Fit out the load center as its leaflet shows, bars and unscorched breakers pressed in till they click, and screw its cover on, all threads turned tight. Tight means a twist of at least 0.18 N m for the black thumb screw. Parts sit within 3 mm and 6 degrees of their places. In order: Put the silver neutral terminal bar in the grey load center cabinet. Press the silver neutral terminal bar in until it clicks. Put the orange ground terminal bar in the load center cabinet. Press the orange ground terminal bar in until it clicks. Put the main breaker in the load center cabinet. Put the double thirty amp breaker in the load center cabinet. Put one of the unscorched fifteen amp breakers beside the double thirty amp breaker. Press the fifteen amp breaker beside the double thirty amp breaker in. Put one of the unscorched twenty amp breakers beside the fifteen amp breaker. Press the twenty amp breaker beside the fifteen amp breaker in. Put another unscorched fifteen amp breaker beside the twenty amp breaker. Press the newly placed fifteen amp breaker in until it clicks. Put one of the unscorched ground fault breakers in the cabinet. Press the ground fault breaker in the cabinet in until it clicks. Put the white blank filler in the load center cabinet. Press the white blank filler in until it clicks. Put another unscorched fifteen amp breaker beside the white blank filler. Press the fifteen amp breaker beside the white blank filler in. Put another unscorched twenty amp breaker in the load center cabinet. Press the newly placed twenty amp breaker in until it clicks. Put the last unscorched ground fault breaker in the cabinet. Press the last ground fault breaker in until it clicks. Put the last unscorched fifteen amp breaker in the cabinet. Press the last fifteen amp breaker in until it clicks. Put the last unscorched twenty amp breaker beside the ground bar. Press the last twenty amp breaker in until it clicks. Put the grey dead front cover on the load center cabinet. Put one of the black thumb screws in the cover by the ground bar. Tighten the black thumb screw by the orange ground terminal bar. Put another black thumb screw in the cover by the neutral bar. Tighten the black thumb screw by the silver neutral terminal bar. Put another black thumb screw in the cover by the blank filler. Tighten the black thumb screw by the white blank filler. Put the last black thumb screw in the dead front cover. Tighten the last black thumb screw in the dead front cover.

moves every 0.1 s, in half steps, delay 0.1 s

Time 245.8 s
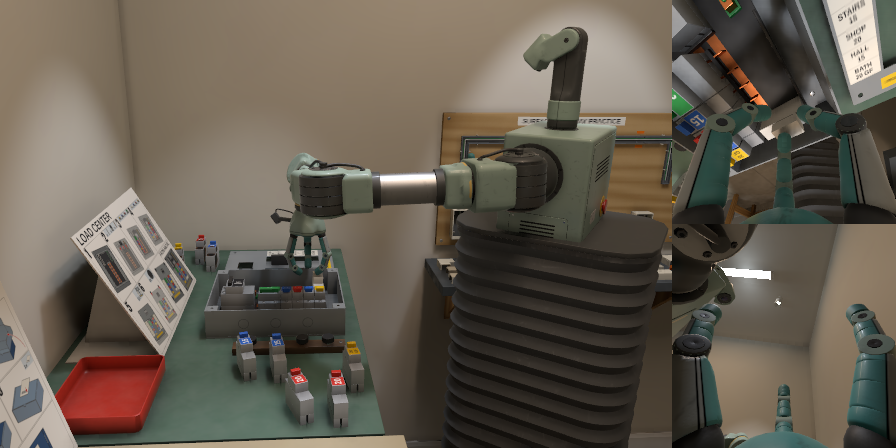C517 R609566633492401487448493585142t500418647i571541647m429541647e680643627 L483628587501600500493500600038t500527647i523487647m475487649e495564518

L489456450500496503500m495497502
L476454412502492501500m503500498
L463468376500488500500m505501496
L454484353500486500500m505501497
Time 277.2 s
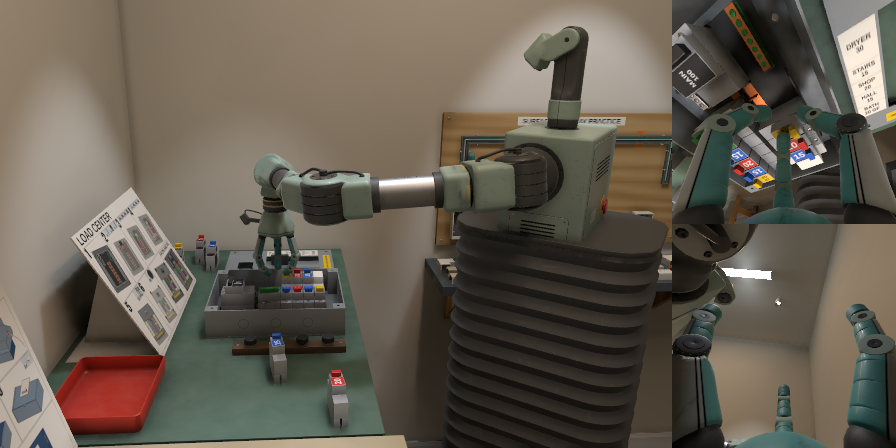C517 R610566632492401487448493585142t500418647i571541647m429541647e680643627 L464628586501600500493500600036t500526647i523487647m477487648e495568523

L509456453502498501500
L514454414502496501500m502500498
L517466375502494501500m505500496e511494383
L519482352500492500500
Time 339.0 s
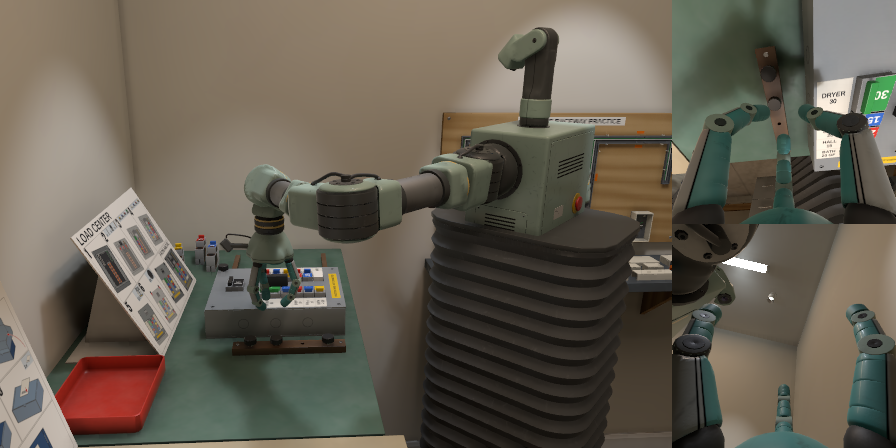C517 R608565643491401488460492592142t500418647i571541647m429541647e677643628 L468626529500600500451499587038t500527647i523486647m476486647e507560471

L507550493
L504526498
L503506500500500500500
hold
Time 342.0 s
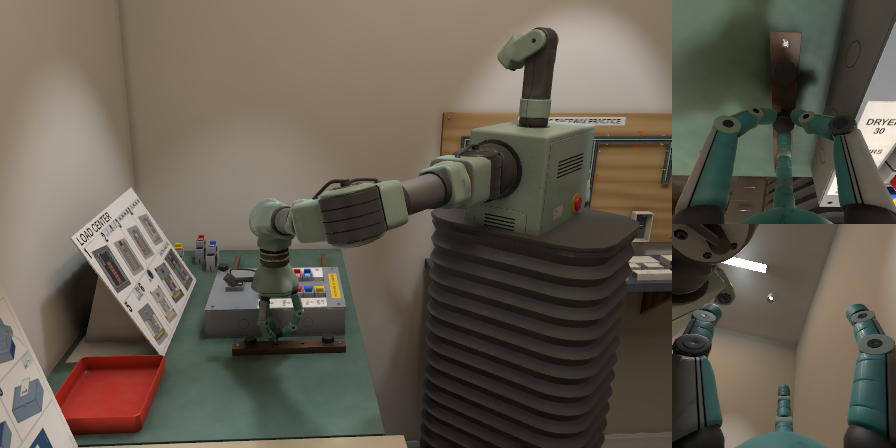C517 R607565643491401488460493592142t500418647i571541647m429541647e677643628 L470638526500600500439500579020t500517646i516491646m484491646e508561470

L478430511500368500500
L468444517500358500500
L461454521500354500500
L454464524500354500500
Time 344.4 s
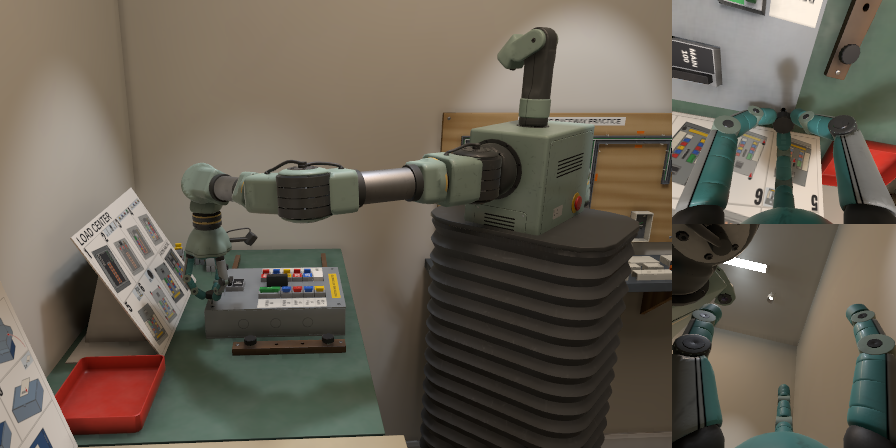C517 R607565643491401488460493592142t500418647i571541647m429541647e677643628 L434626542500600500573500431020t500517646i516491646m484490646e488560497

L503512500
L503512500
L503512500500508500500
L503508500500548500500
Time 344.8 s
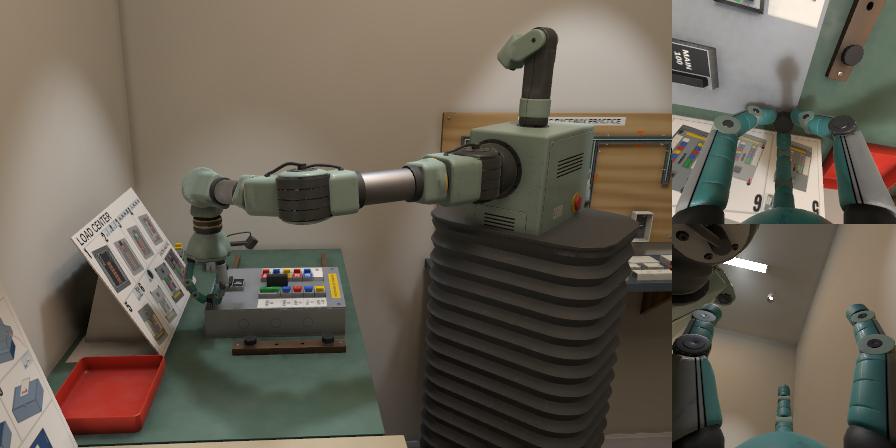C517 R608565643491401488460493592142t500418647i571541647m429541647e677643628 L434629542500600500572500431020t500517646i516491646m484490646e488561497

L503502500500596500500
L503498500500632500500
L503496500500648500500
L503496500499652502500
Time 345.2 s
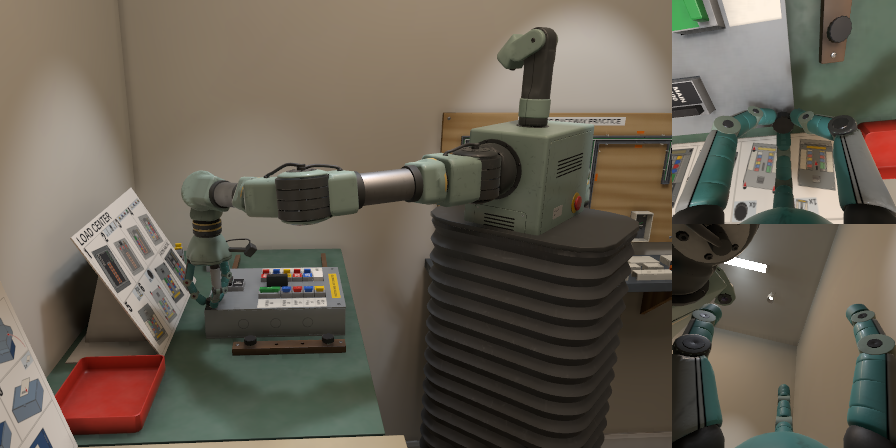C517 R607565643491401488460493592142t500418647i571541647m429541647e677643628 L434630542500600500537500407020t500517646i516490646m484490646e487561497

L502496501499654502500
Re496502502 L502496501499654502500e496488509
L502496501498654499500
L502496501498654499500
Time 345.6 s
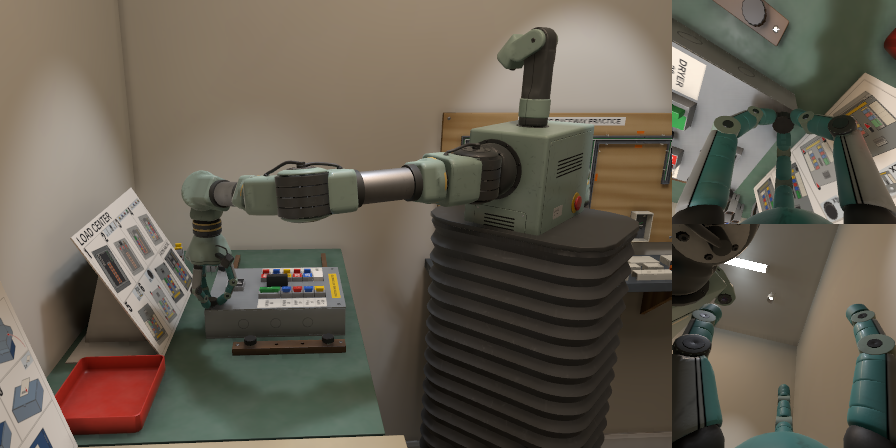C517 R608566643491401488460493592142t500418647i571541647m429541647e677643628 L433630542500600500441500419020t500517646i515490646m484490646e487559498

L503496502500654500500
L504496501500654500500
L504496501500654500500
L504496501500654500500
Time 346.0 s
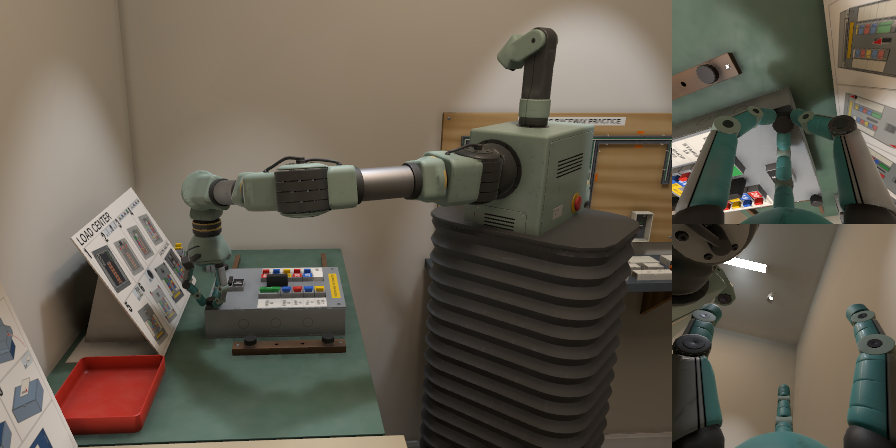C517 R607565643491401488460493592142t500418647i571541647m429541647e677643628 L433630542500600499400500495020t500517646i515490646m484491646e487558499

L504496501500654500500
L504496501500654500500e499490504
L504496501500654500500
L504496501500654500500
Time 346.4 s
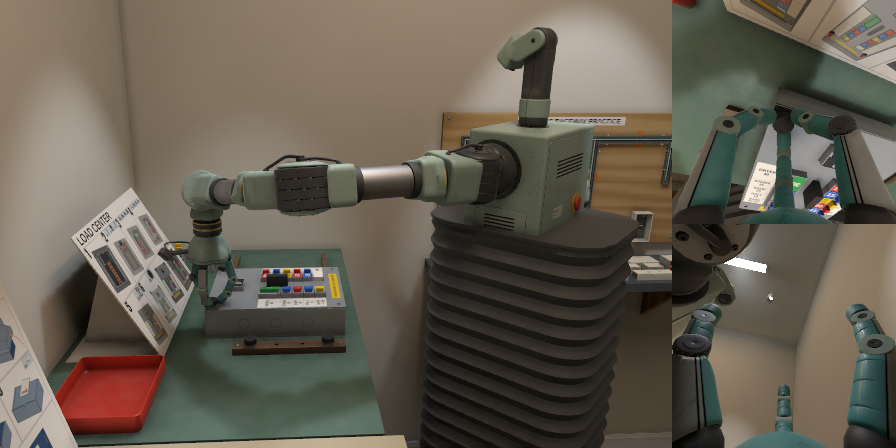C517 R608565643491401488460492592142t500418647i571541647m429541647e677643628 L433630543500600500434500575020t500517646i516490646m484491646e487556499

L504496501499654502500
L506496499499654502500
L504496498500654500500
L504496498498654499500
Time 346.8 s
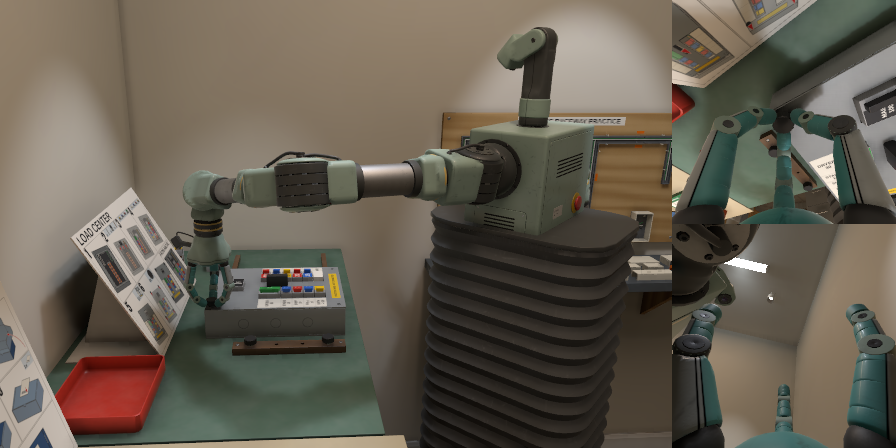C517 R608565643491401488460493592142t500418647i571541647m429541647e677642628 L434630543499600500518500598020t500517646i516490646m484491646e487555498

L504496498500654500500e498488506
L503496500500652500500
L503496500500644500500
L503496500500604500500
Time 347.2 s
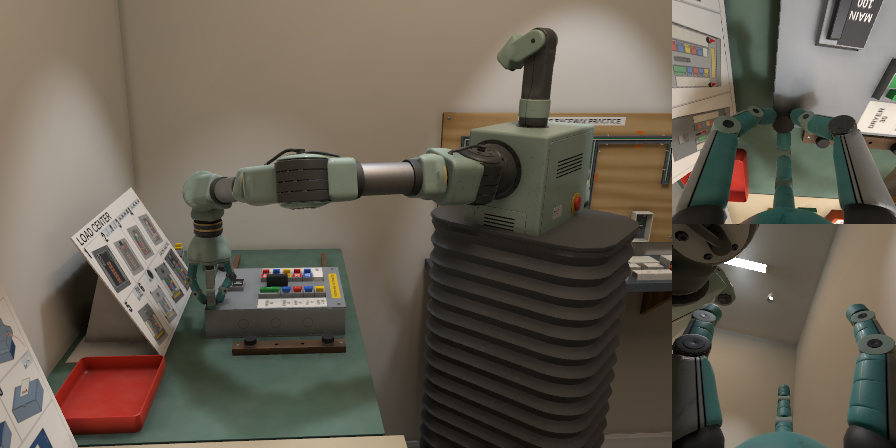C517 R607566643491401488460493591142t500418647i571541647m429541647e677643628 L434630543500600500582500557020t500517646i516490646m484491646e487554499

hold
hold
hold
hold
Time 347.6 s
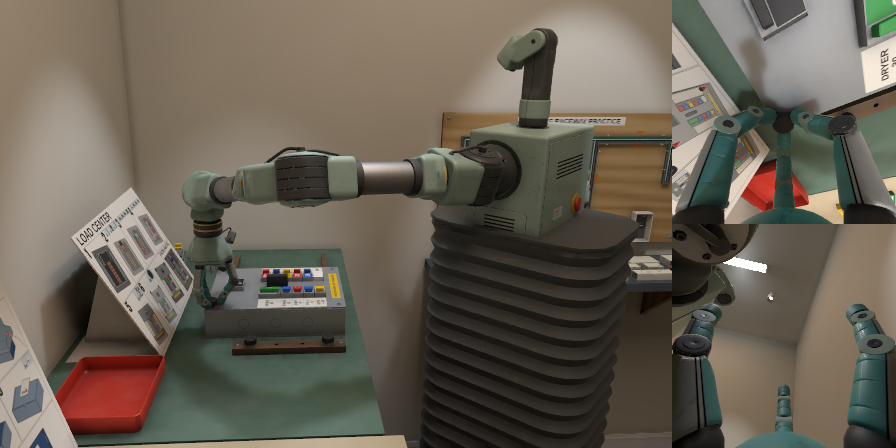C517 R608565643491401488460493592142t500418647i571541647m429541647e677643628 L434630542500600501599500515020t500517646i516490646m484491646e487554499

hold
L503496500499506502500t500493496i490506495m510505495
L503498500499504502500t500499500i499500500m501500500
L503498500500462500500t500501500i501499500m499499500
L501500498500410500500t500502500i502499500m498498500
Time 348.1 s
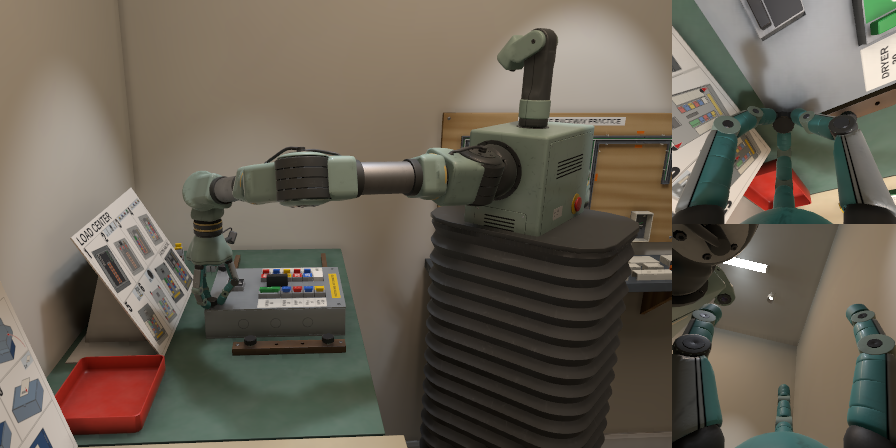C517 R608565643491401488460493592142t500418647i571541647m429541647e677643628 L434630543499600500599501514022t500518646i516490646m483490646e487554499

L501500498500368500500t500503500i503499500m497498500
L501500498500352500500m498499500
L503498500500348500500i501499500
L504496501502346501500
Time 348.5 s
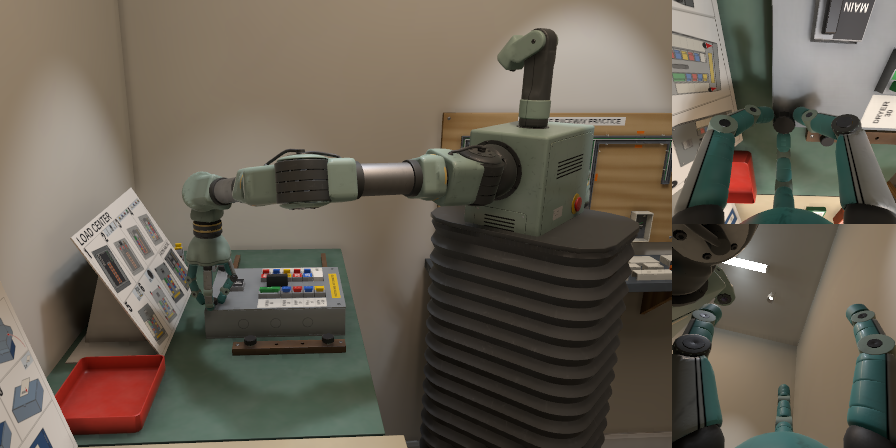C517 R607565643491401488460493592142t500418647i571541647m429541647e677643628 L433631542500600500565500576028t500521646i519489646m480488646e487555499

L503496502502346501500
L504496501502346501500e500502500
L503496500500348500500t500502500i501500500
L503496500500348500500m499500500
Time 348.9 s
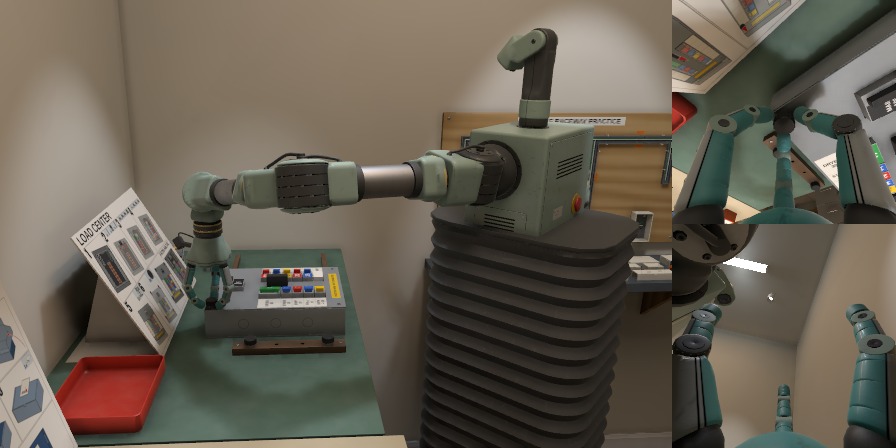C517 R608565643491401488460492592142t500418647i571541647m429541647e677643628 L434631542499600500492500600028t500521646i519488646m480488646e487556498

L502496501500346500500t500502500
L503496502502346501500i501500500
L503496500502346501500t500501500
L503498500500346500500
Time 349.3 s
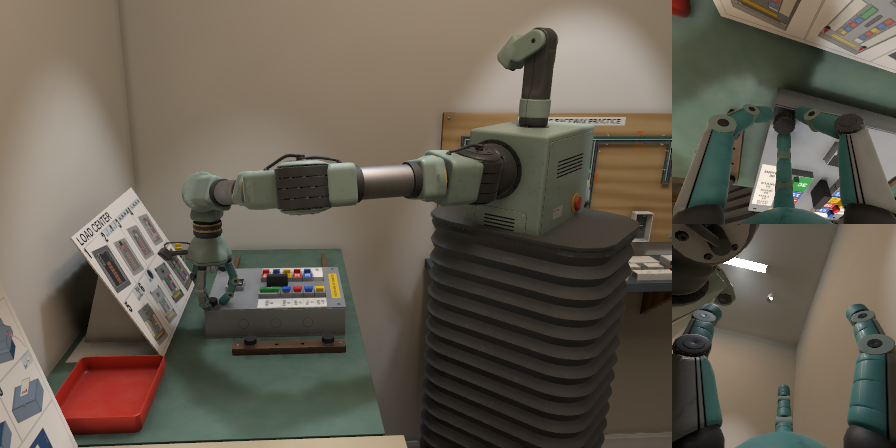C517 R608566643491401488460493592142t500418647i571541647m429541647e677643628 L433630542500600500417500556031t500524646i520488646m480488646e487557498

L503496500501346498500m499500500
L503496500501346498500e499504504
L504496501500348500500
L504496501500346500500
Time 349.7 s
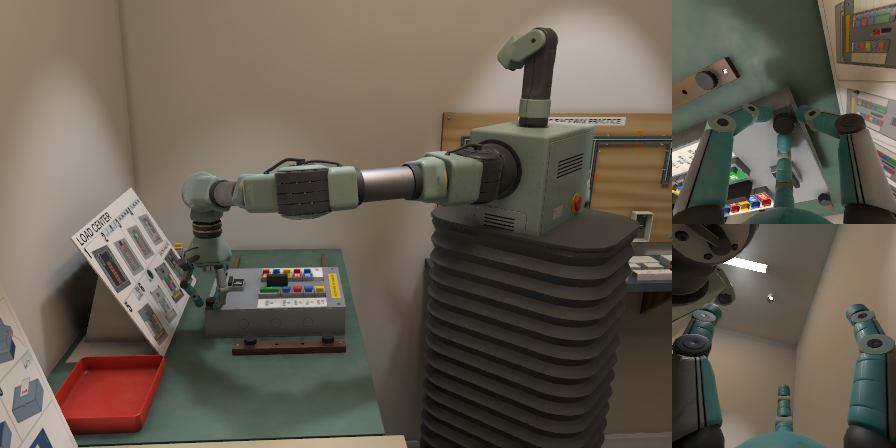C517 R608565643491401488460493592142t500418647i571541647m429541647e677643628 L433631542500600500405500470032t500524646i521488646m479488646e487559498

L504498501500346500500
L502496501502346501500
L503496500500348500500
L503496500500348500500
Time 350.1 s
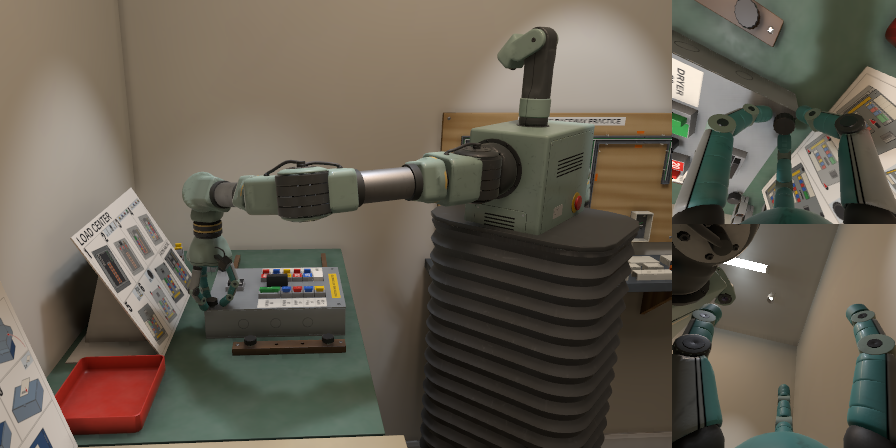C517 R608566643491401488460493592142t500418647i571541647m429541647e677642628 L434631542500600500475500403032t500524646i521488646m479488646e487560498

L503496500500346500500e498504503
L503496500500352500500t500496500i497502500m503501500
L502496501502390501500m504502500
L503498500500442500500t500496500i496502500
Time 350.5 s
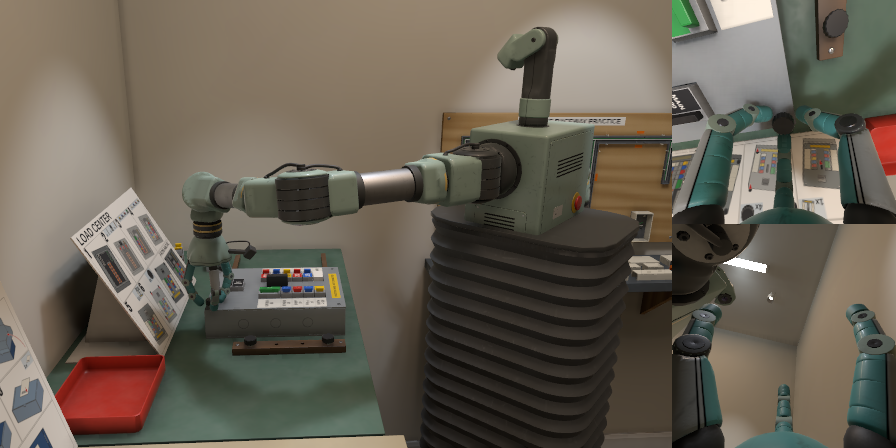C517 R608566643491401488460493592142t500418647i571541647m429541647e677642628 L434630542500600500558500418029t500522646i519489646m480489646e487561498

L503498500500520500500t500496500i496502500m504502500
L503496500500586500500t500496500i499501500m504502500
L502496501500630500500t500500501m500499500
L502496501500648500500t500495497i492505496m507504496
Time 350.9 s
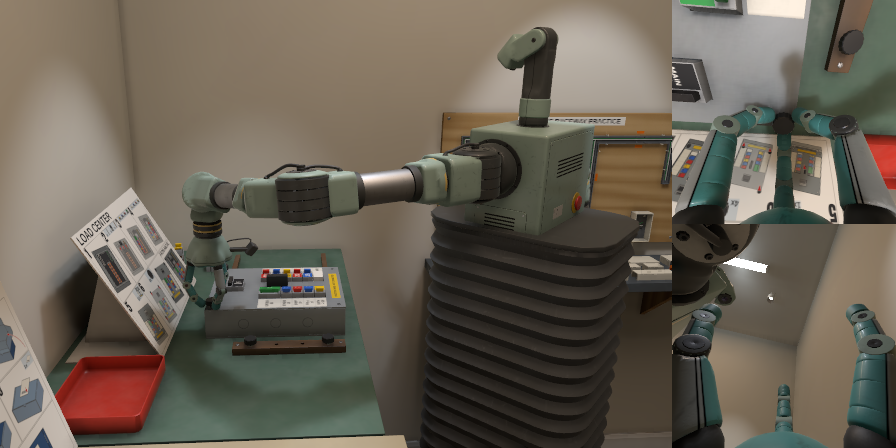C517 R608565643491401488460493592142t500418647i571541647m429541647e677642628 L434631542500600500555500416023t500519647i517490647m483490647e487561498

L504496501500652500500t500488494i484510492m515508492
Re497502500 L504496501499654502500t500484492i480513488m520511489e498488503
L504496501499654502500m519509489
L503494500499654502500
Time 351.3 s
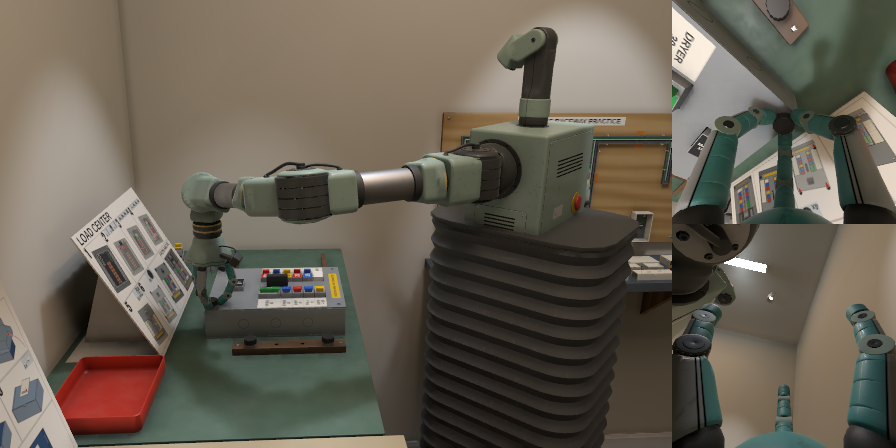C517 R607566643491401488460493592142t500418647i571541647m429541647e677643628 L434631542500600500461500408020t500518646i515490646m484492646e487559498

L503494500500654500500i483512489
L503494500500654500500i483513489m520508489
L503494500500654500500
L503494500499654502500
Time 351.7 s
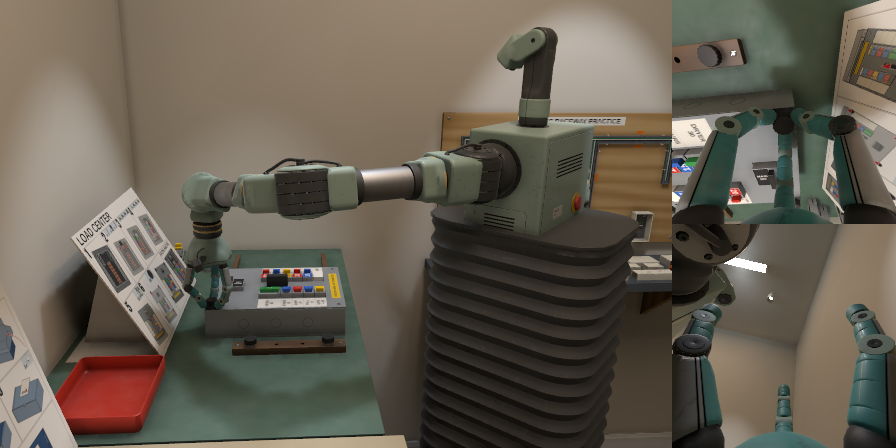C517 R607565643491401488460493592142t500418647i571541647m429541647e677643628 L433631542500600500404500473020t500518646i515490646m484492646e487558498

L503494500499654502500
L503494500499654502500e498488506
L503494500500654500500
L503494500500654500500
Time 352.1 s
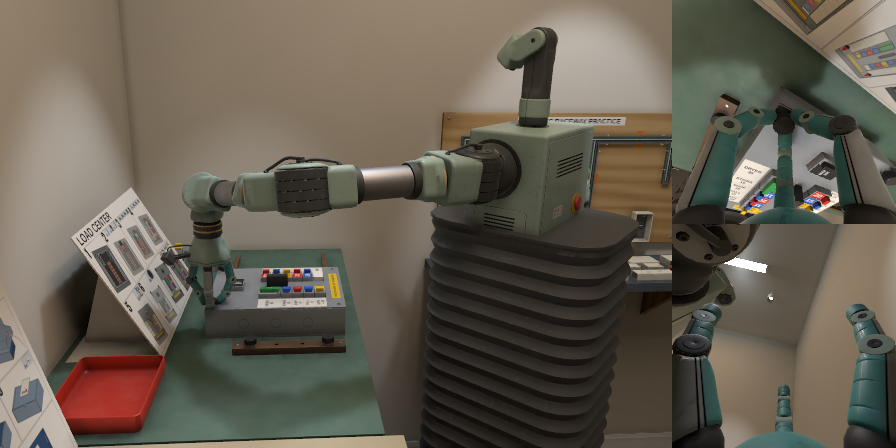C517 R608565643491401488460492592142t500418647i571541647m429541647e677642628 L434631542500600500413500550020t500518646i515490646m484492646e487558498

L503494500500654500500
L503494500499654502500i484514489m520507489
L503494500499654502500
L503494500500654500500
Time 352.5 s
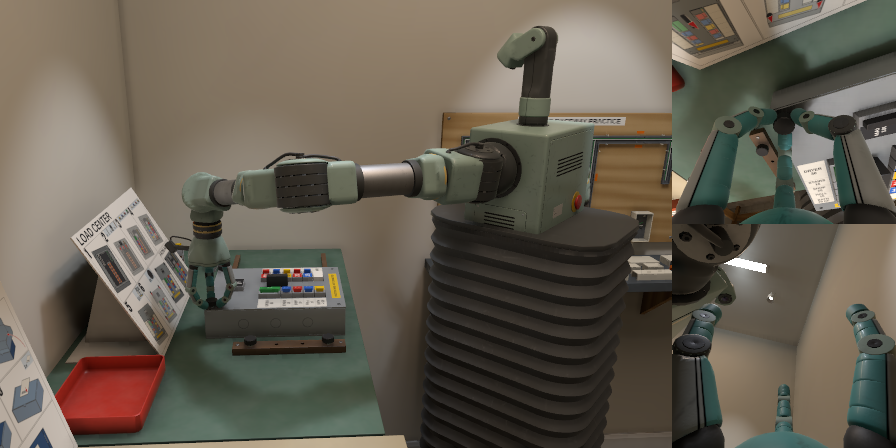C517 R607566643491401488460493592142t500418647i571541647m429541647e677642628 L434631542500600500496500600020t500518646i515491646m484492646e487556499

L503494500500654500500
L503494500500652500500
L503494500499654502500e498490506
L503494500499646502500t500489494i487510492m515505493
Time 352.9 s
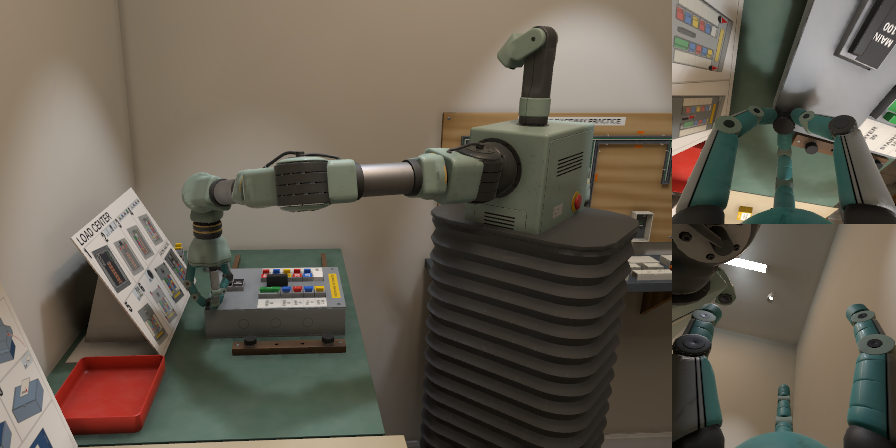C517 R607565643491401488460493592142t500418647i571541647m429541647e677642628 L434631542500600500567500574020t500518646i516491646m484492645e487555499

L503494500500610500500t500496498i495503498m505502498
L503494500500558500500t500501500i501500500m499500500
L503494500500480500500t500502500i501499500m498499500
L503494500500414500500t500503500i502499500m498498500
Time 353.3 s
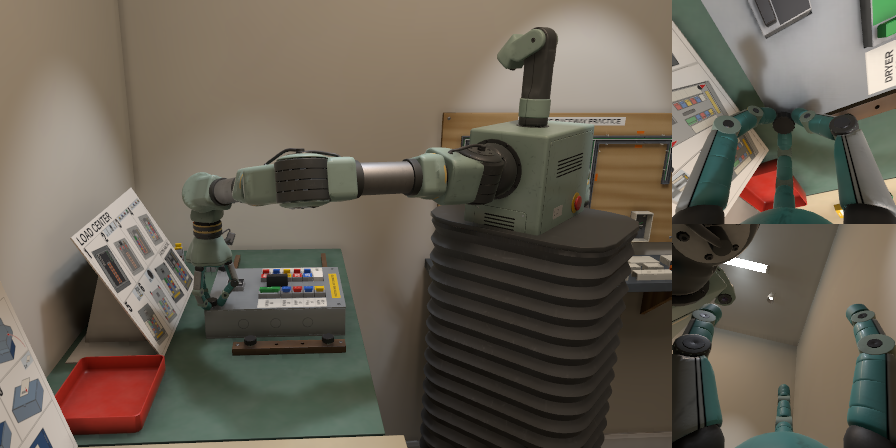C517 R608565643491401488460492592142t500418647i571541647m429541647e677643628 L434631542500600500599500515022t500519646i517490646m483492646e487554499

L504496501500370500500t500503500i502499500m497498500
L503498500500352500500
L504498501500348500500t500502500i502499500e497504505
L503496500500346500500m499499500
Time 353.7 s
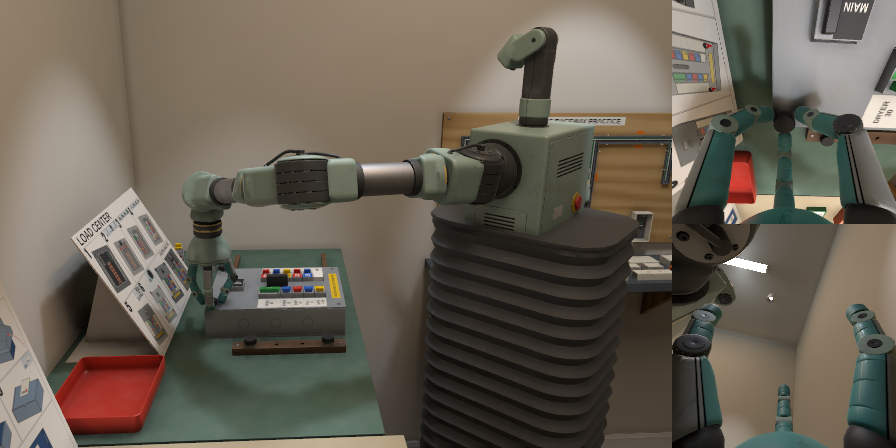C517 R608565643491401488460492592142t500418647i571541647m429541647e677642628 L434631542500600500573500568028t500523646i519489647m480490646e487555499

L503496500502346501500
L503496500502346501500t500501500i501499500
L504498501502346501500
L503496502500346500500
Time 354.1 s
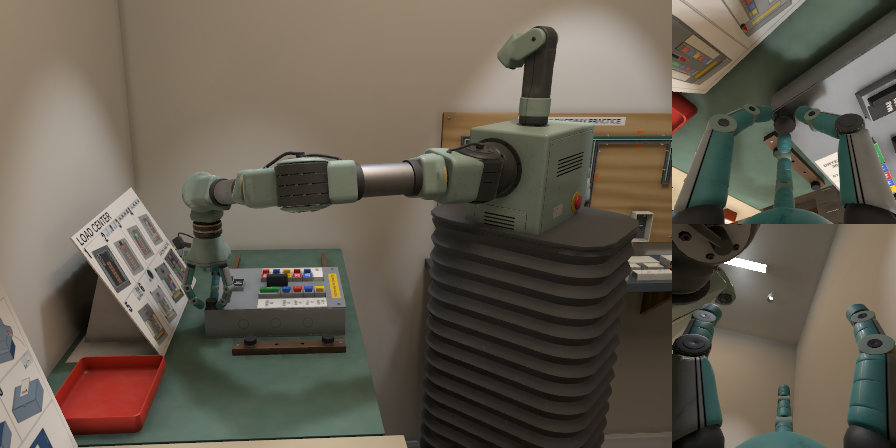C517 R608566643491401488460493592142t500418647i571541647m429541647e677642628 L433631542500600500492500600031t500524646i520488647m480489646e487556498

L504496501501346498500m499499501
L503496500500348500500e498504506
L503496500500348500500
L502496501500348500500
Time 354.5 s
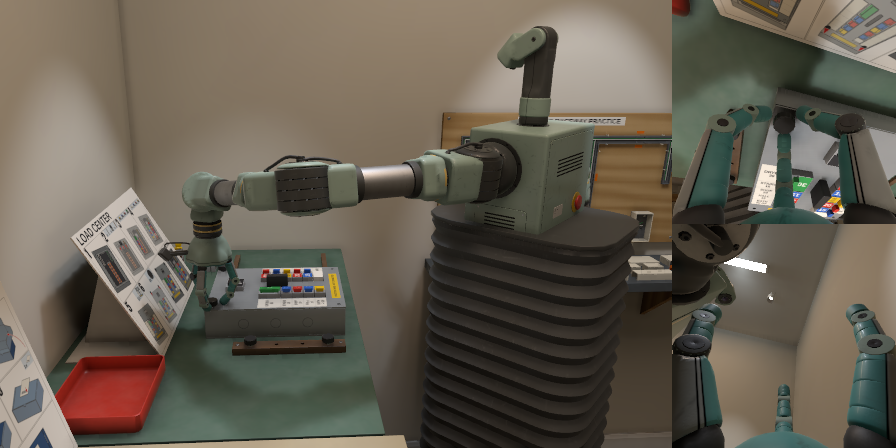C517 R607566643491401488460493592142t500418647i571541647m429541647e677642628 L434631542500600500417500556033t500525646i521488647m479488647e487557498

L503496502500346500500
L503496500500346500500
L503496500500346500500
Re497502500 L503496500502346501500e499502502
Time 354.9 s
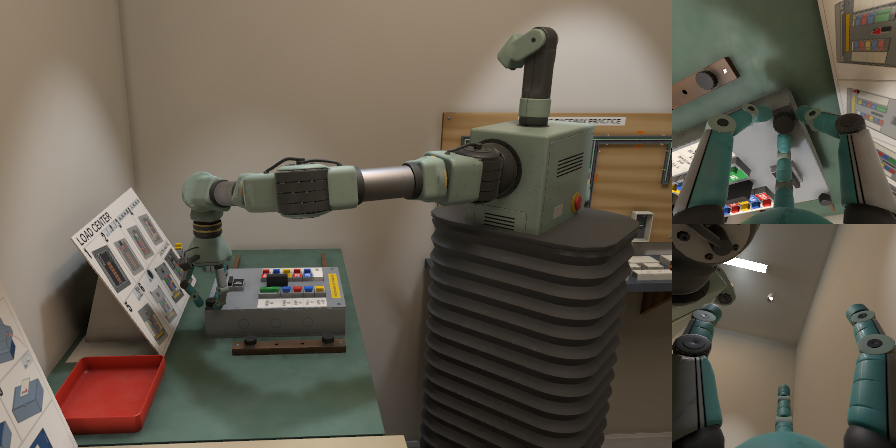C517 R608565643491401488460492592142t500418647i571541647m429541647e677642628 L434631542500600500405500470033t500525646i521488647m478488647e487558498

L503496500502346501500
L503496500500346500500
L503498500501346498500
L503498500501346498500
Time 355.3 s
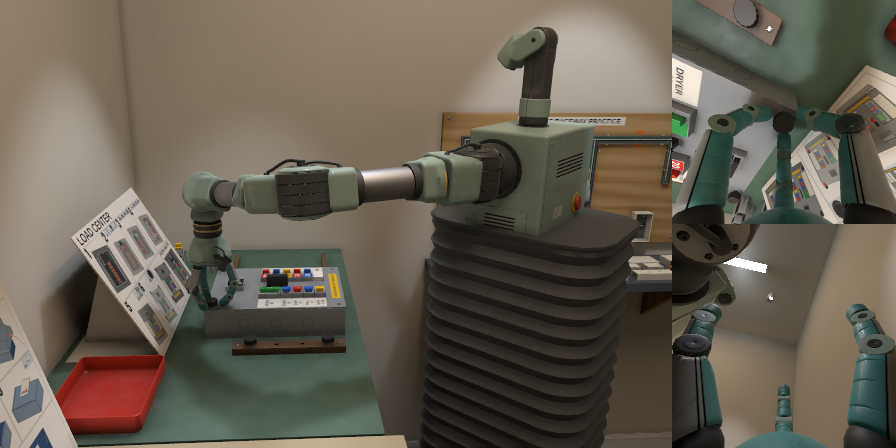C517 R608565643491401488460492592142t500418647i571541647m429541647e677642628 L434630542500600500475500403033t500525646i521488647m478488647e487560498

L503496502500346500500
L504496501500354500500t500496500i497502500m504502500
L504496501500392500500i496503500m505503500
L503496500500434500500t500495500i496503500m505503500
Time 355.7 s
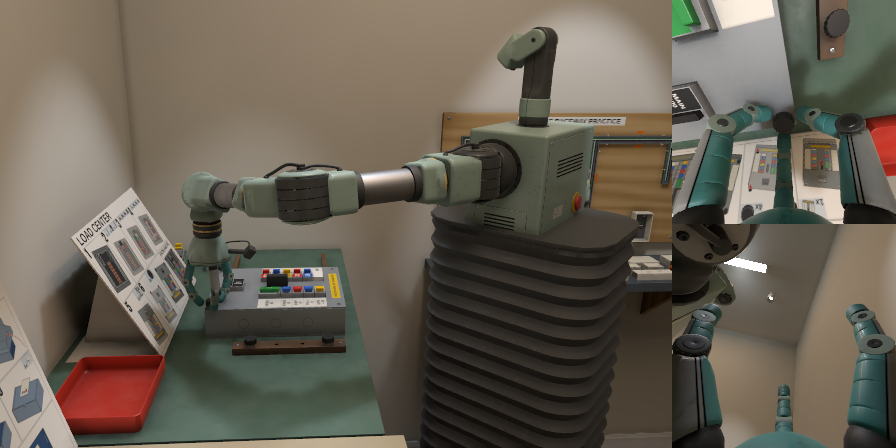C517 R607565643491401488460493592142t500418647i571541647m429541647e677642628 L434631542500600500550500413031t500524646i520488647m479488647e487561498

L503496500t500495500i496503500m505503499
Lt500496500i496502500m501501499
Lt500497499i495502498m505503498
Lt500492495i487506493m513508493
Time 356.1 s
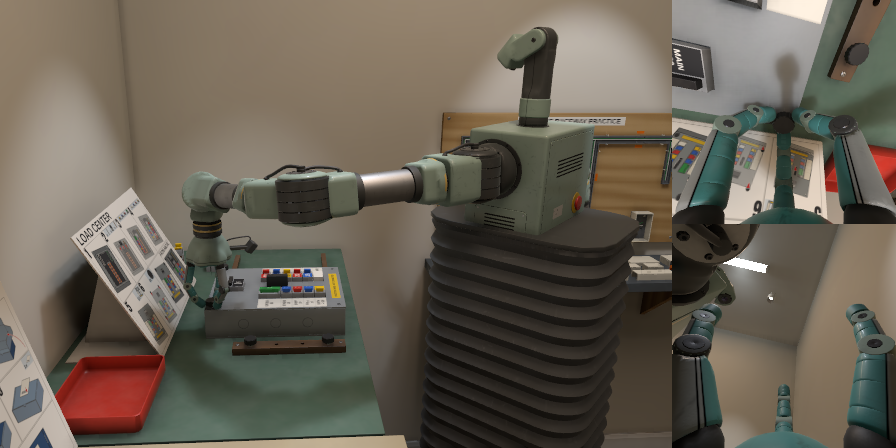C517 R608565643491401488460493592142t500418647i571541647m429541647e677642628 L434630542500600500572500431023t500519647i517491647m483490647e487561498

Lt500486492i481510488m520512488
Lt500485492i480511487m521513487
L503496500500526500500t500479488i472515480m528517480
L503494500502574501500t500474485i468518475m533519474
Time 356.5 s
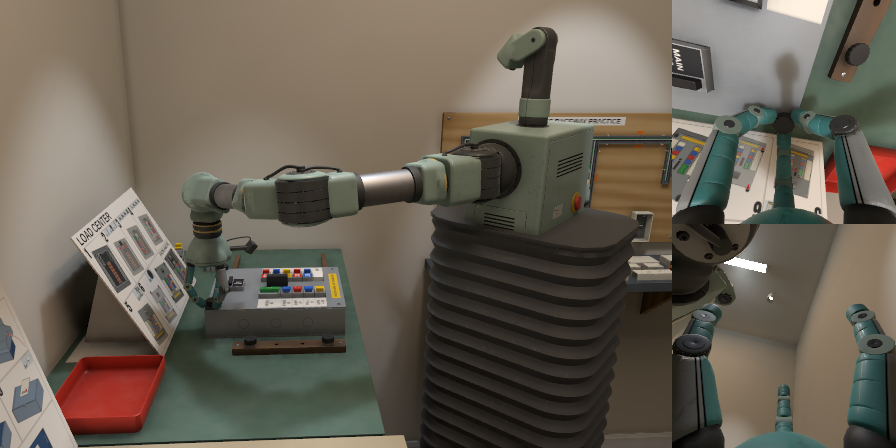C517 R607565643491401488460493592142t500418647i571541647m429541647e677642628 L434631542500600500572500431020t500518646i516491646m484491646e487562498

L503494500499618502500t500474484i468519474m534519473e499490502
L503494500499642502500
L503494500499650502500
L503494500500652500500
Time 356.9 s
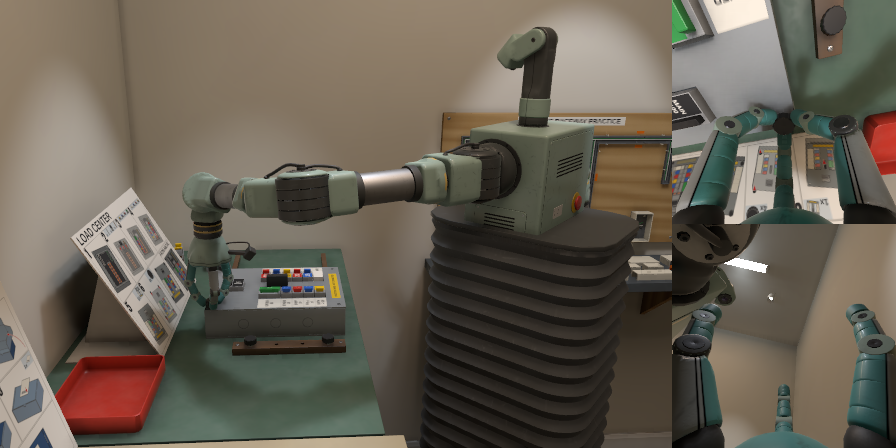C517 R608565643491401488460492592142t500418647i571541647m429541647e677642628 L434631542500600500526500403019t500517645i514491646m484492646e487561498

L503494500500654500500
L502494501500654500500
Re497504500 L502494501499654502500e497488508
L503494500499654502500
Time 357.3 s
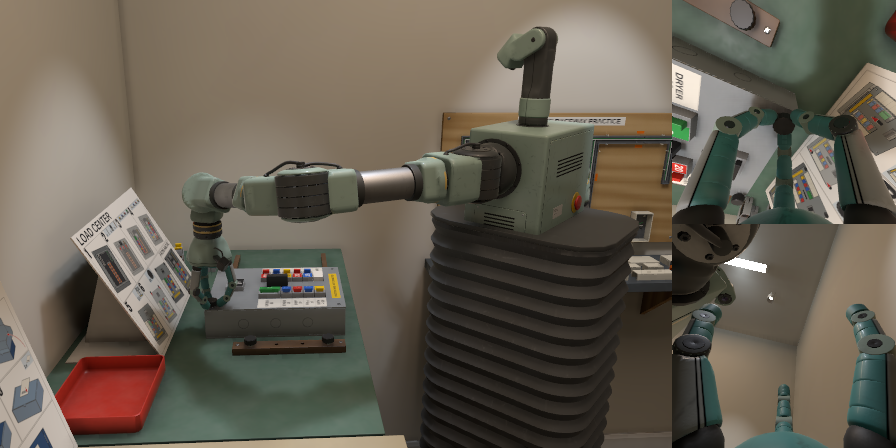C517 R607565643491401488460493592142t500418647i571541647m429541647e677642628 L434631542500600500432500426018t500517645i514491646m484492646e487559498

L504494501499654502500
L504494501500654500500
L504494501500654500500
L504494501499654502500
